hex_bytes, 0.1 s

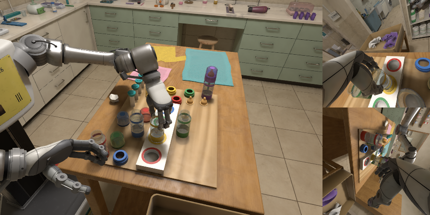R -159 447 274, 88 42 -20, 14 16 98, 78, tips 11 4 134, 25 98 136, 6 98 135, -11 99 131. L -2 511 535, 0 100 0, -56 0 83, 46, tips 13 -18 134, 26 -80 135, 7 -80 135, -11 -47 60. Base. Camera 1499, 1 64 77, 100 -2 0

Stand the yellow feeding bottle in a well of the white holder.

80080080080080080040580080080080080080080080080080080080080080381F800800800B30800800800800800800800800800800800800800800800
